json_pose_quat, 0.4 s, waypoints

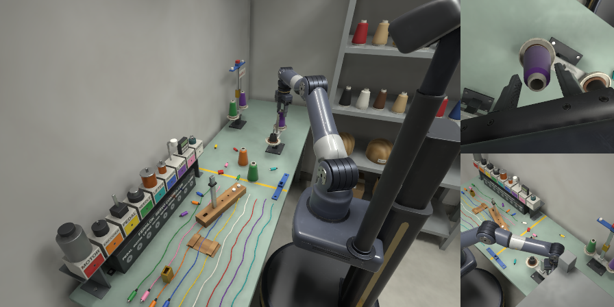R 390 -542 196, 1 0 -100, -71 70 0, 55. Base. Camera 125 785 830, 34 -75 -57, -92 -40 -2
{"arm": {"position": [0.390, -0.542, 0.196], "rotation": [0.003, -0.385, 0.923, 0.000], "gripper": 0.055}, "base": [0.000, 0.000, 0.000]}

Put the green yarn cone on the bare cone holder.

{"arm": {"position": [0.392, -0.510, 0.257]}}
